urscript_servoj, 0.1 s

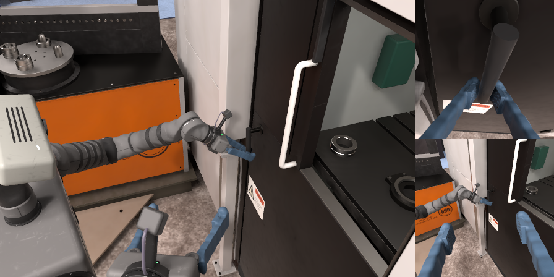R joints 33 88 46 129 -74 93 -18, 257 -262 1428, 63 69 -35, 76 -63 14, 95. L joints 44 35 -35 103 -163 77 8, 706 179 1007, 75 -31 -58, -27 -95 15, 18. Camera 118 -580 1874, 37 67 -64, 87 -49 -1
servoj([0.5826, 1.5299, 0.8106, 2.2428, -1.2882, 1.6199, -0.3064]) # right
rq_move(60) # right
servoj([0.7724, 0.6139, -0.6070, 1.8061, -2.8385, 1.3525, 0.1315]) # left
rq_move(219) # left

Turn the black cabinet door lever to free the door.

servoj([0.4726, 1.7360, 0.7260, 2.2639, -1.2730, 1.3321, -0.1705]) # right
rq_move(118) # right
servoj([0.7873, 0.5943, -0.6311, 1.8209, -2.8775, 1.3773, 0.3675]) # left
rq_move(222) # left
